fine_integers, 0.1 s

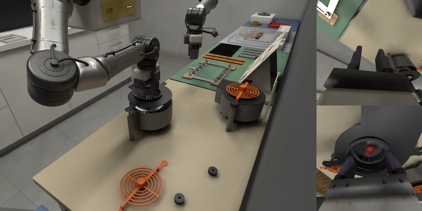R 312 -141 156, 0 0 -100, 1 100 0, 75. L 341 206 205, 0 0 -100, 56 -83 0, 38. Base. Camera 711 -693 535, -45 71 -54, 85 53 -1
31185,-14125,15623,224,31399,-35,7479,34114,20617,20519,30056,9133,-9,3780,0,0,0

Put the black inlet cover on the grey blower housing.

31200,-13869,15609,208,31404,15,7862,34040,20548,20519,29885,9677,1,3780,4,-16,1
